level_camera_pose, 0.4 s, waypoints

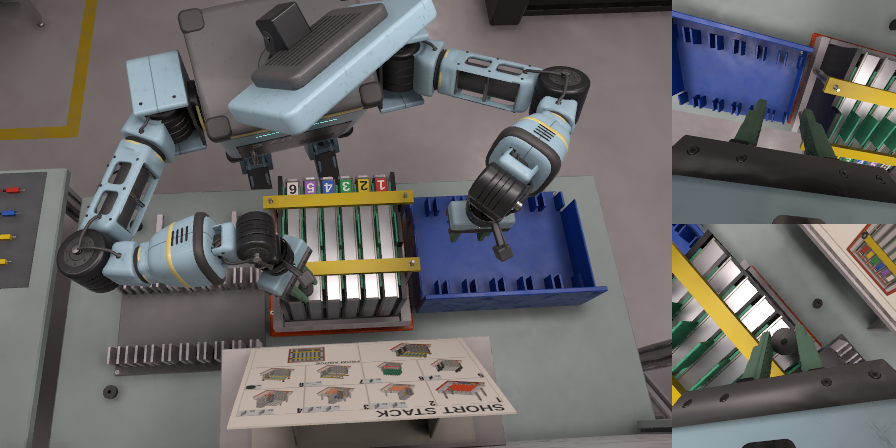R -50 1064 279, 39 90 -19, -44 0 -90, 29. L 270 997 371, 0 100 0, -100 0 -5, 44. Base. Camera 2119, 1 93 37, 100 -1 0
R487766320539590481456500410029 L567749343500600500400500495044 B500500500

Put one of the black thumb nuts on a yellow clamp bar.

R524764330537591481455500411000
